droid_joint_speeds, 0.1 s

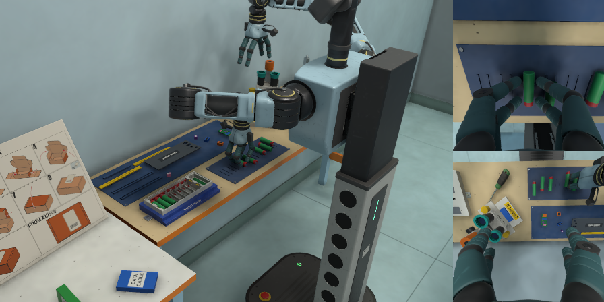R joints 125 35 -103 94 -61 96 147, 456 -131 316, 0 0 -100, 0 100 0, 112, tips 19 -66 131, 19 66 131, -19 66 131, -19 -66 131. L joints 89 36 -112 126 -105 72 2, 326 89 20, 0 0 -100, 1 -100 0, 21, tips 19 19 131, 19 -19 131, -19 -19 131, -19 19 131. Torso joints 631. Base. Camera -564 1216 901, 56 -66 -51, -75 -66 3

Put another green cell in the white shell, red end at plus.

[0.00, 0.00, 0.00, 0.00, 0.00, 0.00, 0.00, 0.00, 0.000, 0.000, 0.000, 0.000, 0.000, 0.000, 0.000, 0.000, 0.000, 0.000, 0.000, 0.000, 0.00, 0.00, 0.00, 0.00, 0.00, 0.00, 0.00, 0.81, 0.000, 0.000, 0.000, 0.000, 0.000, 0.000, 0.000, 0.000, 0.000, 0.000, 0.000, 0.000, 0.000, 0.000, 0.000, 0.00]
